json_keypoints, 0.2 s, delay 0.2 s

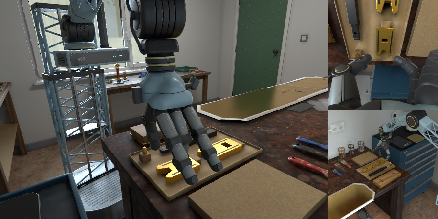R 885 -190 974, 3 0 -100, 98 -19 3, 64, tips 0 -46 175, 30 122 159, 0 42 178, -30 122 159. Camera 1173 -465 1203, -69 66 -32, 70 71 -4
{"arm": {"points": [882.3, -190.2, 1094.2, 844.2, -182.5, 973.2, 926.5, -198.4, 975.3], "thumb": [0.0, -45.5, 175.5], "index": [30.3, 122.3, 159.2], "middle": [0.0, 41.7, 177.7], "ring": [-30.3, 122.3, 159.2]}}

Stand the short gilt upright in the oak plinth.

{"arm": {"points": [885.6, -188.7, 1074.6, 847.4, -181.2, 953.6, 929.7, -197.0, 955.7], "thumb": [0.0, -45.0, 175.4], "index": [30.3, 126.1, 155.3], "middle": [0.0, 42.1, 177.8], "ring": [-30.3, 126.1, 155.4]}}
